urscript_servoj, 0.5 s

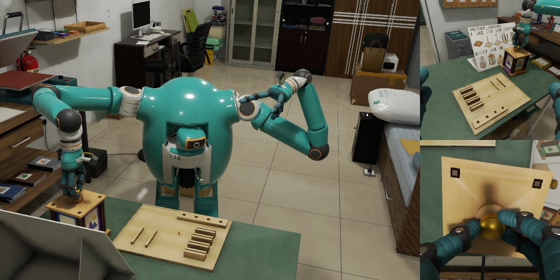R joints 100 82 -74 96 -77 92 -130, 495 -337 196, 0 0 -100, 97 -23 0, 18, tips 0 -18 145, 12 16 146, -12 18 146. L joints 34 60 62 142 -60 89 -71, 279 247 414, 59 -75 -29, -78 -62 2, 126, tips 0 75 145, 12 -74 147, -12 -74 147. Torso joints 452. Base. Camera 1618 30 873, -91 4 -40, 2 100 4
servoj([1.7472, 1.4314, -1.2927, 1.6708, -1.3506, 1.6039, -2.2658]) # right
rq_move(218) # right
set_thumb([0.000, -0.018, 0.145]) # right
set_index([0.012, 0.016, 0.146]) # right
set_middle([-0.012, 0.018, 0.146]) # right
servoj([0.6003, 1.0432, 1.0899, 2.4786, -1.0558, 1.5620, -1.2473]) # left
rq_move(0) # left
set_thumb([0.000, 0.075, 0.145]) # left
set_index([0.012, -0.074, 0.147]) # left
set_middle([-0.012, -0.074, 0.147]) # left
set_torso([0.452])
set_base([0.000, 0.000, 0.0000])

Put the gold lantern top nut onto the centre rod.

servoj([1.7873, 1.4352, -1.3569, 1.6608, -1.3255, 1.5684, -1.1126]) # right
rq_move(248) # right
set_thumb([0.000, -0.006, 0.141]) # right
set_index([0.012, 0.007, 0.143]) # right
set_middle([-0.012, 0.009, 0.143]) # right
servoj([0.6008, 1.0438, 1.0881, 2.4784, -1.0569, 1.5610, -1.2473]) # left
set_base([0.000, 0.000, 0.0001])
